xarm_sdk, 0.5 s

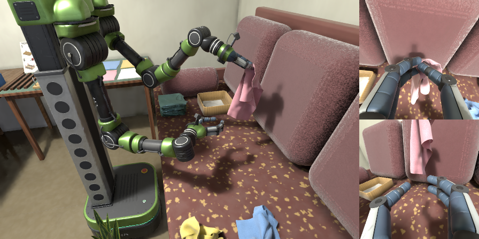R 567 -279 915, 91 42 -4, 42 -91 0, 34, tips 0 -26 146, 12 25 147, -12 25 147. L 705 -222 1139, 85 1 -53, 3 -100 3, 0, tips 0 6 145, 12 -4 147, -12 -4 147. Base. Camera 322 -1043 1454, 9 83 -55, 99 -14 -5
right.set_servo_cartesian([566.6, -278.8, 915.2, -172.7, -87.8, 17.4])
right.set_gripper_position(227)
right.move_thumb(0.0, -26.1, 145.7)
right.move_index(11.5, 24.7, 146.6)
right.move_middle(-11.5, 24.8, 146.5)
left.set_servo_cartesian([705.3, -221.7, 1139.4, 177.2, -57.7, 4.1])
left.set_gripper_position(0)
left.move_thumb(0.0, 5.7, 144.8)
left.move_index(11.5, -3.6, 146.8)
left.move_middle(-11.5, -3.8, 146.6)
base.move(0.0, 0.0, 0.0)

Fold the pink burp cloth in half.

right.set_servo_cartesian([566.3, -278.8, 915.1, -172.6, -87.8, 17.3])
right.set_gripper_position(230)
right.move_thumb(0.0, -26.6, 145.7)
right.move_index(11.5, 24.8, 146.5)
right.move_middle(-11.5, 24.7, 146.4)
left.set_servo_cartesian([705.2, -222.1, 1139.3, 177.2, -57.8, 4.1])
left.move_thumb(0.0, -19.4, 130.0)
left.move_index(11.5, 18.5, 134.5)
left.move_middle(-11.5, 16.6, 135.0)
base.move(0.1, 0.0, 0.0)
